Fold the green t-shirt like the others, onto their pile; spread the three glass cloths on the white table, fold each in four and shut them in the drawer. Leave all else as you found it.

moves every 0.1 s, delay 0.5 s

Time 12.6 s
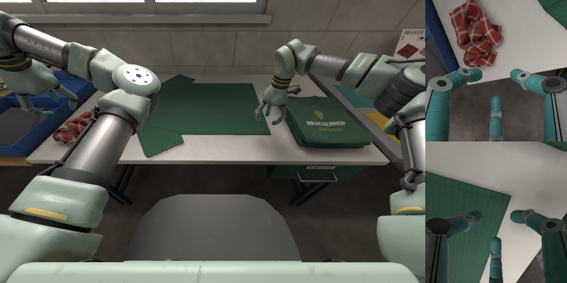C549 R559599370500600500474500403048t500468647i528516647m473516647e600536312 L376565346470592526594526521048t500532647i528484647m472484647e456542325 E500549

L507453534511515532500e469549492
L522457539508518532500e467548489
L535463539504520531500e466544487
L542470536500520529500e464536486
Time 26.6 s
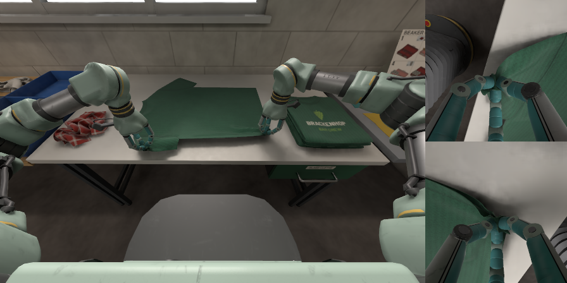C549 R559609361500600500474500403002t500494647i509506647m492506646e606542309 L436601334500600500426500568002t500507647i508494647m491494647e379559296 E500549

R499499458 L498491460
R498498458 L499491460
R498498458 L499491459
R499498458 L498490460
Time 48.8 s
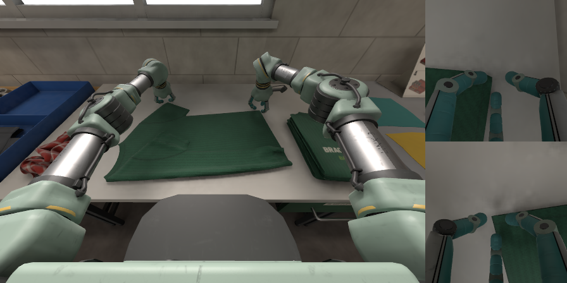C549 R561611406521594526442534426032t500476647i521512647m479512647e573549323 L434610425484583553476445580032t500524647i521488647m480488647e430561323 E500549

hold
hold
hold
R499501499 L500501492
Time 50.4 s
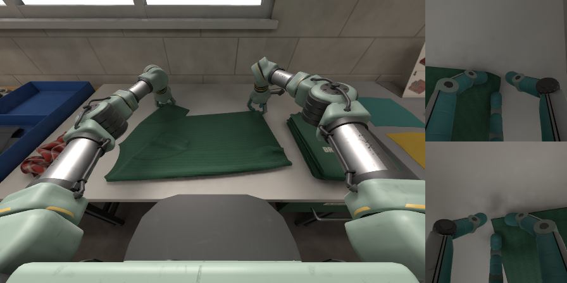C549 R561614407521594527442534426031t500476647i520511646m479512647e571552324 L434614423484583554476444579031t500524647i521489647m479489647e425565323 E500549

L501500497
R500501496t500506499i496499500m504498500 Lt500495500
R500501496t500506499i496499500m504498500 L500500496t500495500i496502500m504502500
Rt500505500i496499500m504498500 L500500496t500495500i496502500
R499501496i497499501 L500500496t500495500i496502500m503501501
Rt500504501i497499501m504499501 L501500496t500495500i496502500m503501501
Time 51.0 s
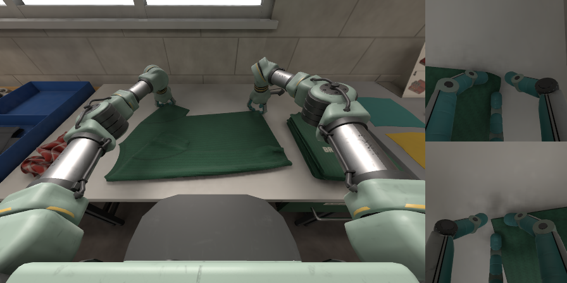C549 R561614407521594527442534426027t500479647i519510646m481511646e571552324 L434614423484583554476444579028t500522647i519490646m481489646e425565323 E500549

R499501496t500505500i497499501m504499500 L501500496t500495500i496501500m504501500
Rt500505500i496499501m504498501 L501500496t500495500i496502500m505502500
R499501496t500506499i496499500m505498500 L501500496t500495500i496502500
Rt500506500i495499500 L501500496t500495500i496502500m504501500
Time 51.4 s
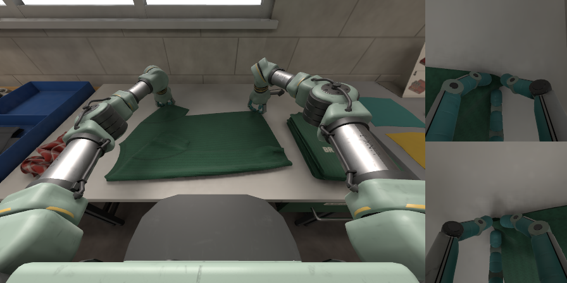C549 R561614407521594527442534426015t500486646i514507646m486508646e572552324 L434614422484583554476444579017t500515647i515492646m485492646e425565322 E500549

R499502496i495499500m506498500 L501500496t500495500i495502500m504502500
Rt500502499i494498500m506498499 Lt500494500i495502500m504502500
R499502497500501500500i498501499m507497499 Lt500494499i495502500m505502500
Rm508497499 L500500498i494502499m506502499
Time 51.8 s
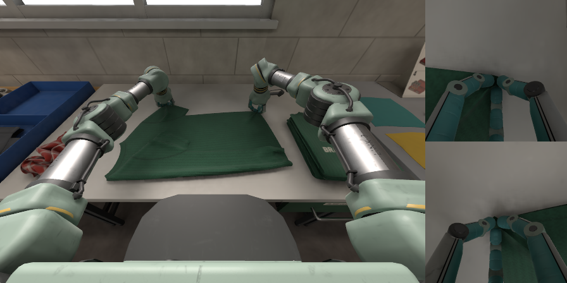C549 R560615406521594527442534426006t500490647i510504647m489505647e572552324 L434615422484583554476444579006t500509647i511495646m489495646e424566322 E500549

Rt500505498i495500498m504499498 Li493503499m507502499
R501502497500500500500t500517491i479491488m519490486 Lt500495498i492503498m508503498
R501502498t500527482i466483473m531483471 Lt500490495i488505493m511505494
Rt500533474i460479459m539479457 Lt500476485i472515478m527514479
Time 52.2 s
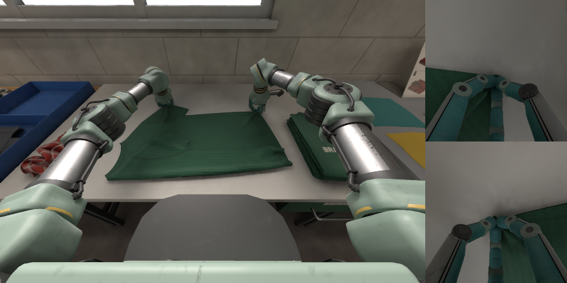C549 R560614406521594527442534426003t500490649i509503648m492504648e573551324 L434615421484583554476444579000t500505648i508497648m491496647e423566322 E500549

Ri462479460 Lt500466474i461521461m539521461
R500500498t500531475m539479458 L500500498t500463470i458523454m542522455
R501496496 L500494496
R501490494 L500488494
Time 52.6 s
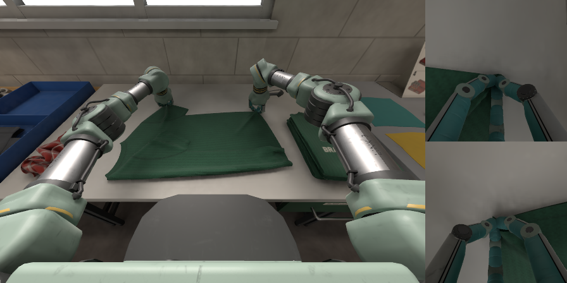C549 R560615406521594527441534427000t500494647i507502646m493502647e572551324 L435614421484583554476444579000t500506649i508497649m492497649e423566322 E500549

R501484492 L500481493
R501481492 L501477492
R501484493 L501481493
hold
Li460525455
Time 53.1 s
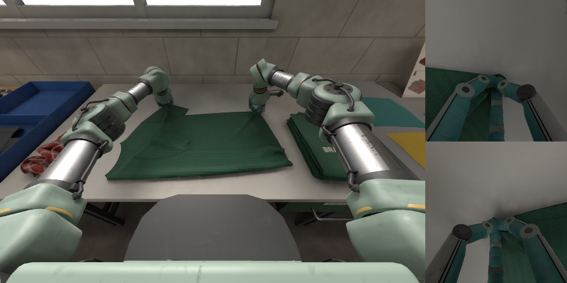C549 R560615406521594527441534427000t500495646i506503646m494502647e573551324 L435615421484583554476444579000t500503647i507497648m493497648e423566322 E500549

Lt500466472m539525456
hold
Lt500502500i498503499m502503499
hold
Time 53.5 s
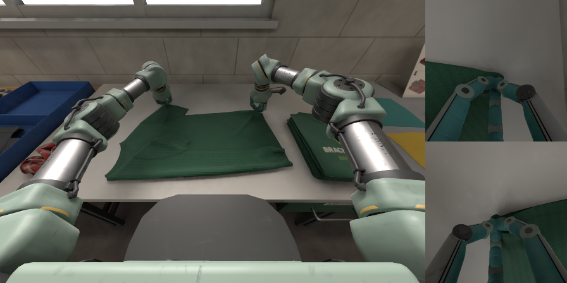C549 R560610404521594527441535427000t500496646i506503646m494503647e576548323 L435609419484583554476444579000t500502647i505495648m495495648e419564321 E500549

hold
L501498497t500497498i495502497m505502497
Lt500495496i492504495m508504495
L500498497
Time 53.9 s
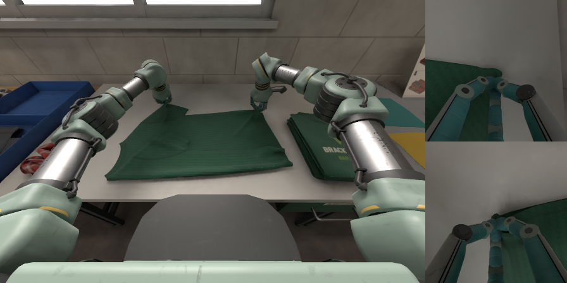C549 R560609404521594527441534427000t500496646i506503646m494503647e576547323 L435608419484583554476444579000t500503647i505495648m495495648e419563321 E500549

L500498497t500493496i490505494m510505494
Lt500495498i493503496m507503496
hold
hold
R500498497 L501495494
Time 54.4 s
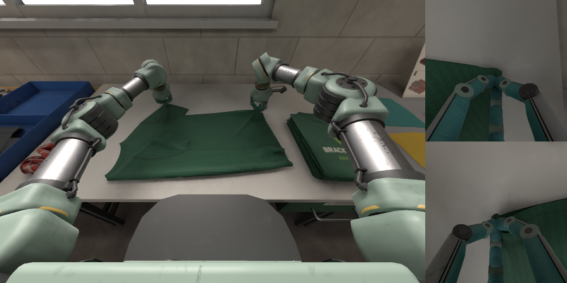C549 R560609404521594527441534427000t500496646i506503646m494503647e576547323 L435608419484583554476444579000t500506648i507496648m493496648e419563321 E500549

R500496495 L501491490t500496497
R501494493 L501485485i493503496m507503496
R501493491 L501480481
R501493490 L502478478t500496498
R500492490 L503477476
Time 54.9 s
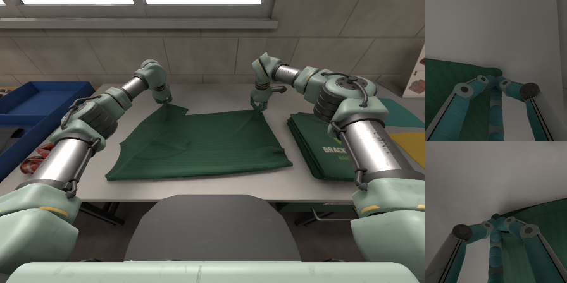C549 R560609404521594527441534427000t500496646i506503646m494503647e576547323 L435608419484583554476444579000t500506647i507496648m493496648e419563321 E500549

R501492490 L503478476i494502497m506502497e484490494
R501493490 L502478477
R501494491 L502480480
R501495493 L501484484t500497498
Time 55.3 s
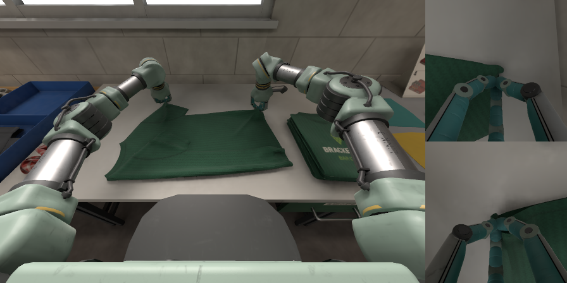C549 R560608402521594527441534427000t500496646i506503646m494503647e578546322 L435605415484583554476444579000t500506647i507496648m493496648e414563319 E500549

L501490489
hold
R500498498
hold
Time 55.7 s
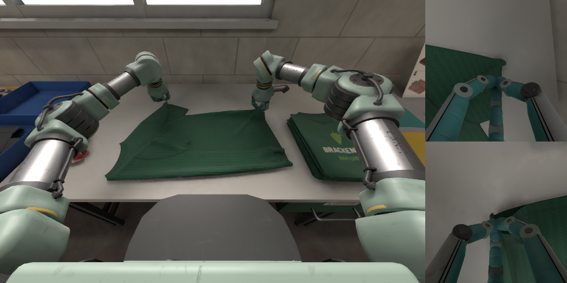C549 R560606400521594527441534427000t500496646i506503646m494503647e582544321 L436598408484583554476444579000t500506647i507496648m493496648e408560317 E500549

hold
Lm506502497
hold
L501498499
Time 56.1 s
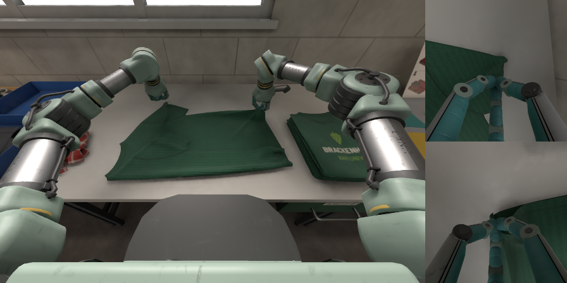C549 R561606398521594527441534427000t500496646i506503646m494503647e583544321 L436594404484583554476444579000t500507646i507496648m493496648e405558316 E500549

L501498500
hold
hold
Lt500497498i494502497
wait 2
L500500500t500500499i497500498m503500498
L500502503t500513501i509493500m491493500
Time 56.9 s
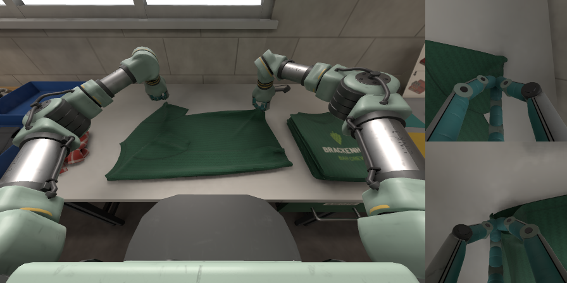C549 R561605398521594527441534427000t500496646i506503646m494503647e583544321 L436594404484583554476444579000t500507646i507496648m493496648e405558316 E500549

L500505507499500500500t500525500i522486500m478486500
L499506509t500529500i525485500m475485500
L499507511498500499500
L499507511498500499500t500509500i509495499m491495499
L499508512t500502500
L498508512498500500500i501500500m499500500
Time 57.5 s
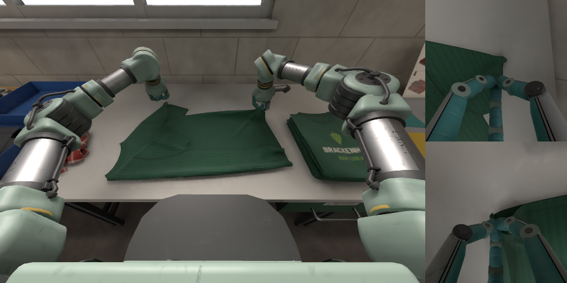C549 R561605398521594527441534427000t500496646i506503646m494503647e583544321 L436595405484583554476444579009t500513646i510493647m490493647e406558316 E500549

L499508512t500499500i500501500m500501500
L499508511498500499500
L499508511498500499500
L499509510498500499500t500499500i500501500m501501500
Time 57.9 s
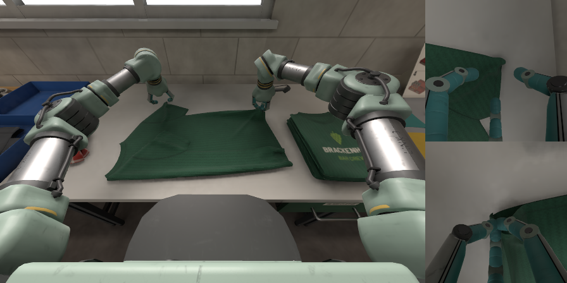C549 R560606398521594527441534427000t500496646i506503646m494503647e583544321 L436598409485584552476446581058t500538646i531480647m469480647e409559318 E500549

L500510509498500499500
L499511508498500499500
L500512506498500500500
L499513504
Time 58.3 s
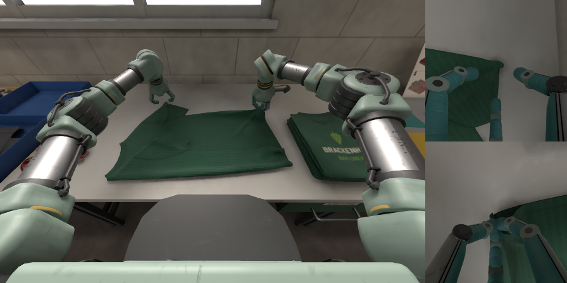C549 R560606398521594527441534427000t500496646i506503646m494503647e583544321 L435601414485586550476448582058t500537646i532481647m468481647e415559320 E500549

L500514503
L500514502
L500512501
L500509500
